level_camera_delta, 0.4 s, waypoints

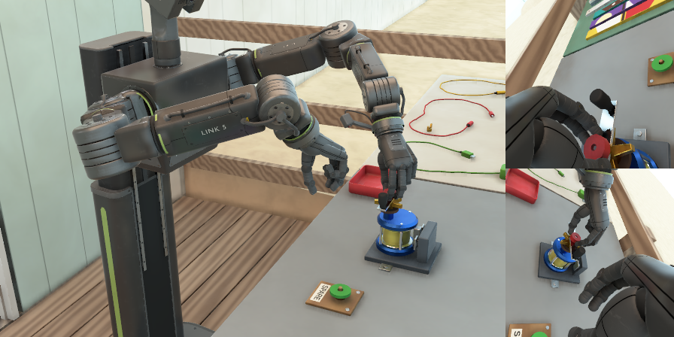R 109 486 1026, 0 100 0, 88 0 47, 25, tips 13 21 104, 20 58 105, 5 58 105, -8 34 55, -18 33 50. L 262 573 1173, 0 100 1, -24 -1 97, 20, tips 12 -21 105, 20 -54 106, 5 -54 105, -8 -33 55, -18 -33 50. Base. Camera 720, -1 40 92, 100 3 0

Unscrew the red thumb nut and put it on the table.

R500500501500499500501t500500500i500500500m500500500r500500500l500500500 L500501501500431500482t504470488i498515495m499514493r500500496l501499497 B500500500
